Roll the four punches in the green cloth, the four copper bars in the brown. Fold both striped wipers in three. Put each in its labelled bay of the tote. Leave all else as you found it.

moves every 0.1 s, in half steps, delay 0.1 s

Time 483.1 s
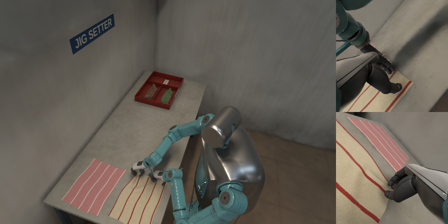C542 R475820451500600500402500522016t515532624i521564625m504564625e536778509 L509820439499600501587501450043t515482624i521425626m504424625e546787356

Rt500492501i500506500m500505500 L498508499
Rt500493501m500505500
Ri501504500
Rt499493501 Lt500500501
L498510499i501499499
hold
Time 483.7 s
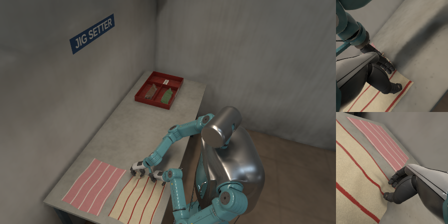C542 R475820451500600500402500522029t515526624i521570625m504570625e536778509 L509819439499600501587501450044t515482624i520424626m504424625e546787356

L500510497i501500500
Rt500503500i499498500m500499500 Lt500499500i500501501
Rt501509498i499495499m500498499 L500508497
Rt501514497i499492498m500496499
R502508501t501511497 Lt500500499
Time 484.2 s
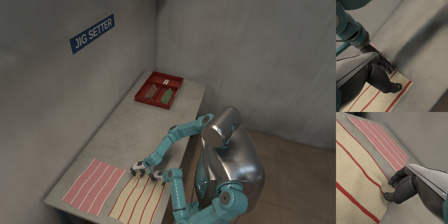C542 R475820450500600500402500522024t515530623i521567625m504569624e536778509 L509819439499600500587501450043t515482625i521424626m504424625e545787356

Rt500504499i500497500
Rt500498501i500501501
R500506500t500496502m500500501 L500510497i500500499
R500508500t500496502i500502501
Lt501499500
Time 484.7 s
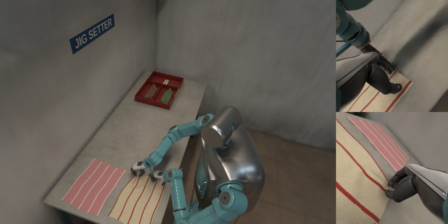C542 R475820451499600500402499522014t516536622i521563624m504566624e536778509 L509820439499600501587502450043t515482624i521424625m504424625e546787356

Rt499496501
hold
Ri501502501 L498508499
Rt500496501 Lt500499501i500500501
hold
R503508500t500496501i500503501 Lm500501500
L498510499
Lt501498500
hold
hold
L498508499i500500499m500499500
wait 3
R500508500 Li500500501
L498510499
hold
hold
L498508499
hold
hold
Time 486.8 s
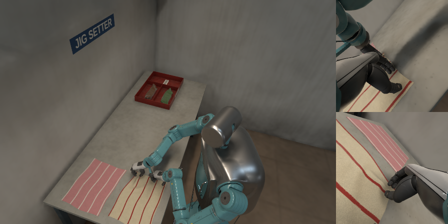C542 R475820450499600500402499522017t515533623i521564625m504566624e536778509 L509820439499600500587501450043t515482624i521425625m504424625e546787356

hold
L500510497t501498499i500499499
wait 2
L498508499
Lm500501500
Li500500501
L498508499t501498501
hold
R502508501t500497501 L498510499t501499501
Rt500495501i500503500m500501501 L497510500
Rt500494501
L498508499
Rt500494501i500503501
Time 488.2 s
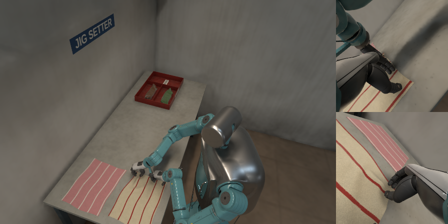C542 R475820450499600500402499522019t515531623i521565625m504566625e536778509 L509819439499600500587501450043t515482625i521425626m504425625e546787356

Rt500494501m500502501
Rt499493501
hold
R502508501i501502500
Rt500496501m500502500 Li500501499
hold
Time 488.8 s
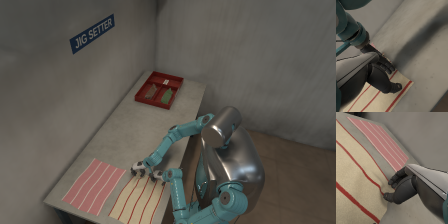C542 R475820451500600500402500522027t515526624i521568625m504567625e536778509 L509819439499600500587501450042t515482625i521425625m504425625e546787356

hold
Lt501499499i500499500
Rt500503500i499498500m500499500
Rt501508498i499495499m500497499 Li500499501
Rt501512497i499493498m500496499
R500506500t501509498 Lm500499500
Rt500503500i500498500m500499500 L498508499
R500506500t500498501i500501501
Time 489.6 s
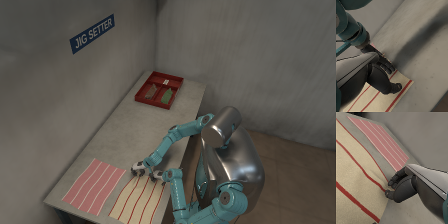C542 R475820451500600500402500522013t516536622i521562624m504564624e536778509 L509820439499600501587501450042t516482624i521426625m504425625e546787356

Rt499496501 L498510499t500499501
R500508500m500500501 Li500498500
Rt499496501i501502501
hold
Rt500496502i500503501m500501501 L500510497
hold
L498508499
Ri500501501m500500501
hold
R503508500 L500510497
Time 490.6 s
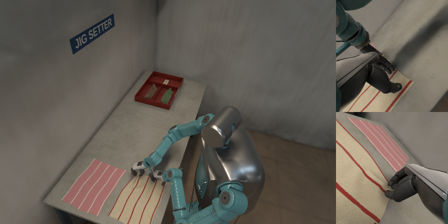C542 R475820451499600500402499522014t515534624i521563625m504563625e536778509 L509819439499600500587501450043t515481625i521424625m504424625e546787356

Rt500498500 Lt500501500
Ri501500500m500499500
hold
Li500501500
Rt500499501
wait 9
Lt500502500
hold
hold
R502508501
hold
hold
Lt500502501
L498510499
Rt499496500i500502500m500502500
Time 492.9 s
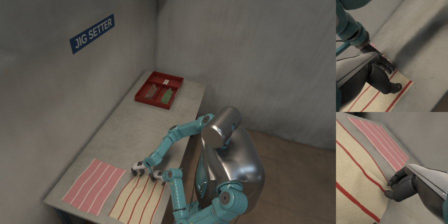C542 R475820451500600500402500522014t516534624i522562625m504562625e536778509 L509820439499600501587501450043t515482624i521425625m504424625e546787356

Rt499495500i500503500m500503500 L497510497
Rt499494500m500503500
Rt500494501i499503501m500503501
Rt500494502i499503501m500503501 L500510497t499501500
R502508501i500503501
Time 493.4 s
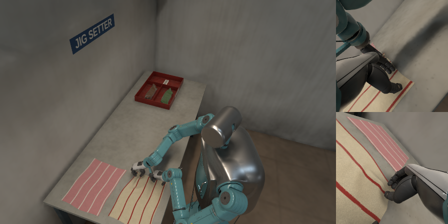C542 R475820451500600500402500522019t515530623i521564625m504564625e536778509 L509819439499600501587501450043t515483625i521425625m504424625e545787356

R502510501t500495501i500503500 L500508497t499500500
hold
Li500499500
R502508501 L500510497
Rt499495501i500501501
Rm499501501
hold
Ri501500500
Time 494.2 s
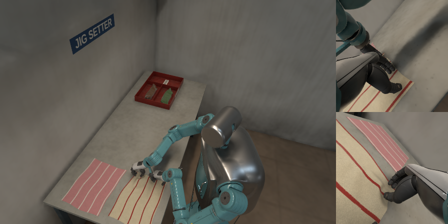C542 R475820451500600500402500522025t515527624i521567626m504566626e536778509 L509820439499600501587501450043t515482625i521424625m504424625e546787356

Rm500501500
Rt500498501
L498508499
hold
Ri500499500
Rt500498500m501500500
Rm501499500 L498510496i500500501
hold
R501508498t500499500m500499500
L498510499
Ri499499499 Lt499500500i500499500
hold
R502508501 L500508497
Rt500500501 Li500499499
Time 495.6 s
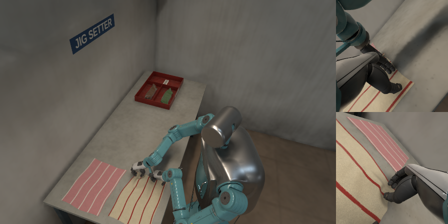C542 R475820450500600500402500522023t515527624i521565625m504566625e536778509 L509819439499600501587501450043t515483625i521425626m504424625e546787356

Ri500501501m499500500 Lt500499499
R500510500 L500510497
R500510500 Lt500499500
Rt501500500 L497508497
R502508501i501500500m501500500
Rt501500499 Lm500501500
L498510499
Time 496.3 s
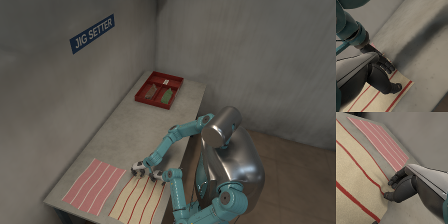C542 R475819450500600500402500522023t515528625i521566626m504566625e536778509 L509820439499600501587501450043t515482624i521424625m504424625e546787356

Li500500501
R500508500
L500508497
hold
R500510500m499500500
hold
R500508500 L498510499
hold
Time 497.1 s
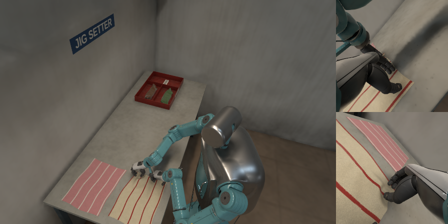C542 R475820451500600500402500522023t515527624i521565625m504565625e536778509 L509820439499600501587501450043t515482624i521425626m504425625e546787356

Rm500501500
hold
Rt500501501i499501500
Li501500499
R500510500 Lt500498501
Rt501502500m501500500
R502508501i501500500
Rt501510497i500494498m500497499 Lt500499500i499500500
R499508502t502518495i500489497m500495498
Rt502520493i500487496m500494498
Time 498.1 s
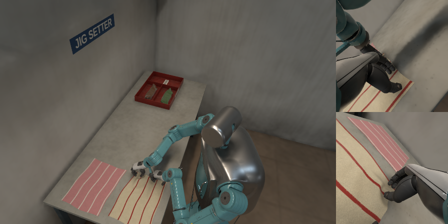C542 R475820450500600500402500522020t515531624i521565625m504566625e536778509 L509819439499600500587501450042t515482625i522425625m504425625e546787356

R500506500 L498508496
R500506500m500496499
R500508500t501506498i499494499m500498500
Rt500504499i499496499 L498510499
Rt500502500i499497500m500500501
Rt500500501i500498500
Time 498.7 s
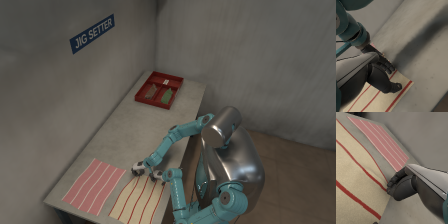C542 R475820450499600500402499522001t516543621i521558624m504559623e536778509 L509819439499600501587501450042t515482625i521425625m504425625e546787356

Rt500497502i500500501m500501501
R502510501t500496502
Ri500501501 Lt500500499
Rt500496502i500502501m500501501
R502510501
Rt500496501
R502508501t500496501 Li500500501
Lm500499501
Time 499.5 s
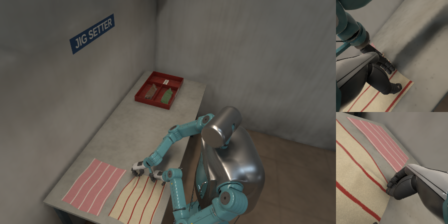C542 R475820450499600500402499522003t515541623i521557624m504559624e536778509 L509820439499600501587501450043t515482624i521425625m504425625e546787356

Lt500499501
L500510497
Li501499500
R502510501 Li501499500
Rt500496502
Li500499500
Rt500496501 L497510497
Rt500496501
R502508501m500500501
hold
Lm499499500
R500510500 Li499499500
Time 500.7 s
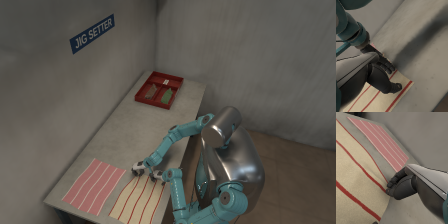C542 R475820450499600500402499522004t515539623i521558625m504559625e536778509 L509819439499600501587501450043t515482625i521424626m504424625e546787356

hold
hold
R502508501
hold
Lm501500500
R502510501
hold
hold
Li501500500
R502508501
Li501500499
hold
hold
Li500500501
R500510500
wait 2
R502508501 Li499500500
hold
Lm499501500
hold
Rt500496501 Lt499499499
R502510501t500495501
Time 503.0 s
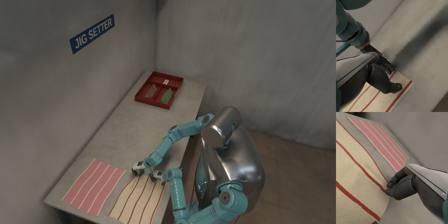C542 R475820450499600500402500522004t515539623i521558625m504559625e536778509 L509819439499600501587501450043t515482625i521424626m504425625e546787356

Ri501502501
Rt500495501 L500510497i500500499
Rt500494502 Lm501499500
Ri500503501 L500512497
R502508501t499494502
Rt499493501m500502500 L498510499t500500501i500500501
hold
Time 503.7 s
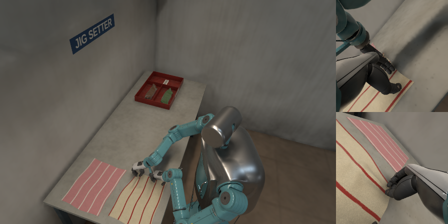C542 R475820450499600500402500522007t515537624i521559625m504559625e536778509 L509820439499600501587502450042t515481623i521425625m504425625e546787356

hold
Rt500494501i500503500m500500501
R500510500m500499500 L500510497
Rt500496501 Lt501501501i501499500
hold
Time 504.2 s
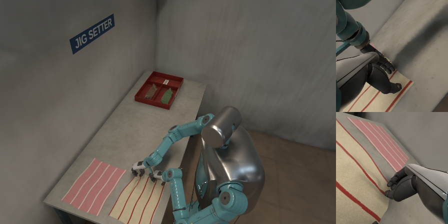C542 R475820450500600500402500522012t515533624i521560625m504560625e536778509 L509820439499600501587501450042t515481624i521425625m504425625e546787356

Rt500503500i500498500m500499500
R502508501t501509497i500494498m500497499
Rt502514495i500491497m500496498 L498508499
Rt501510497i500494498m500497499
R500506500t500504499 L500510497t501502500
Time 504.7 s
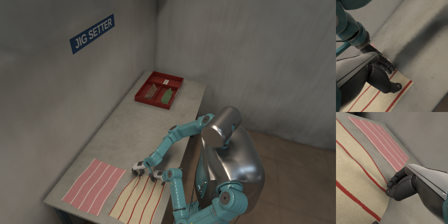C542 R475820451500600500402500522001t516541622i521556624m504557624e536778509 L509819439499600500587501450042t515481625i522424625m504424625e546787356

Li499500500
R501508498t500499500i500499500
Rt500498501i500501500
Rt500496502i500502501m500501501
R503510500t500495502
Ri500502501m500502501
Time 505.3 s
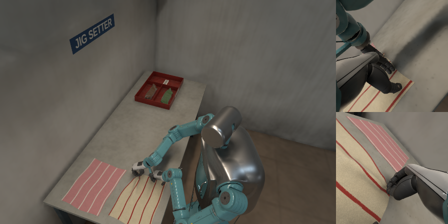C542 R475820450499600500402499522000t516543622i521555624m504556624e536778509 L509820439499600501587501450042t515481624i521424625m504424625e546787356

R502510501t500495502
R502508501t499494502i500503501 Lt500502500i501501500
hold
Lt500503500
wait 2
R502510501t500494502
L501510498
hold
Li499500500
R502508501 L500512497m499500501
hold
L500510497t501502501i500499500
hold
Lm500499500
R502510501
L500510497
hold
L500508497
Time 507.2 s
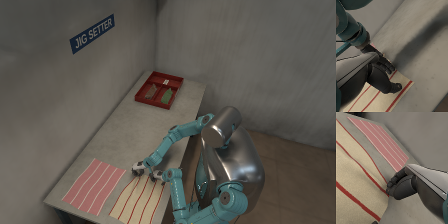C542 R475820451500600500402500522001t516541623i521557624m504557624e536778509 L509819439499600501587501450043t515481625i521424625m504424625e546787356

hold
R502508501
L501510498
hold
Lt500503500
Rt500499500i500499500m500499500 Lm501500500
R502510501t500506498i500495498m500497499
Rt501513495i499490496m500495498
Li500501500
R500508500
Rt502507497i500494498
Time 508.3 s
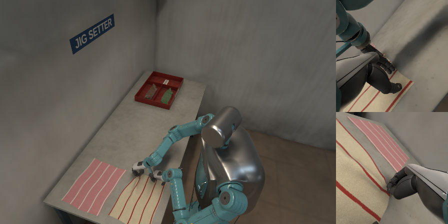C542 R475820451500600500402500522000t515546621i521553623m504553623e536778509 L509820439499600501587501450043t515482624i521424625m505425625e546787356

R502508501t502506498 L500510497
Rt502504498i500495498m500499500
Rt502503499i500496499 Lm499499500
Rt502502500i500497500m500500501 Lt500503501
R503510500t502501500i500498500m500501501 Li501500500
Rt501501500
Rt501499501i499499500
Rt501497501i500501500m500501501
R500510500t501496502i500501501m500502501 Li499500500m500501500
L500510497
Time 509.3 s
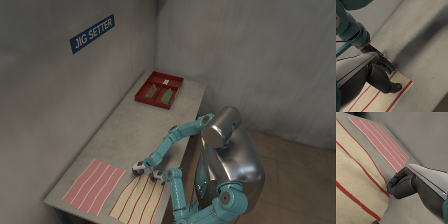C542 R475820450499600500402499522000t514544622i521553624m504553624e536778509 L509819439499600501587501450042t515482625i522425625m504424625e546787356

Rt501495502i500502501 Lt501504500
R503510500 L500508497
hold
L501510498
Rt501495502m500501501
R502508501
hold
Lt500503501i501499500
R502510501 Lt500502501
hold
L500508497
hold
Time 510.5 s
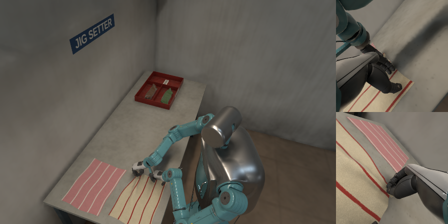C542 R475820451499600500402499522000t514544623i521554625m504554625e536778509 L509819439499600500587501450043t515482625i522424625m504425625e546787356

L500510497i499500500
R502508501
Lt500502500
hold
hold
hold
R502510501 Lt500502500
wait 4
R502508501
Lm501499500
Li501501500
hold
R502510501
hold
hold
L498510499m499500500
Li499500500
R502508501
L500510497
Rt501500500i500498500m500499500 Lt501501500
Rt502507498i499494498m500497499
R502510501t503514494i499489495m500495497 L500508497
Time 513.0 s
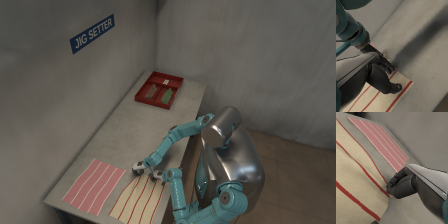C542 R475820451499600500402500522000t514544623i521554625m504554625e536778509 L509820439499600501587501450043t515483624i521425625m504424625e546787356

Rt503515493i499489495m500494497
Rt503513494 Lt501500500
R503508500 L501510498
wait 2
L500508497i501499500
R502510501
Lt500500501
Lm501501501
